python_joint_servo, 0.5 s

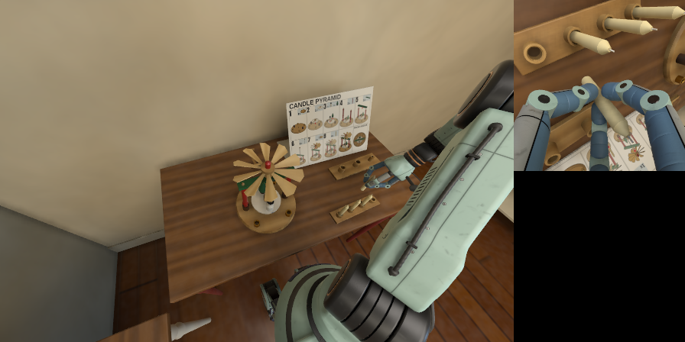R joints 62 43 94 27 69 -129, 255 -353 104, 10 53 -84, 63 62 46, 9, tips 0 -10 145, 10 6 145, -13 8 146. Torso joints 284. Base. Camera 41 186 725, 55 -19 -82, -33 -94 0
arm.servo_j([1.089, 0.757, 1.640, 0.471, 1.209, -2.256])
arm.gripper.move(0.009)
arm.move_thumb(0.000, -0.010, 0.145)
arm.move_index(0.010, 0.006, 0.145)
arm.move_middle(-0.013, 0.008, 0.146)
torso.move(0.284)
base.move(0.000, 0.000, 0.000)

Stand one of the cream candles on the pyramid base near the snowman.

arm.servo_j([0.913, 0.570, 1.965, 0.566, 1.007, -2.276])
arm.gripper.move(0.000)
arm.move_thumb(0.000, 0.001, 0.139)
arm.move_index(-0.005, 0.000, 0.137)
arm.move_middle(0.004, -0.003, 0.135)
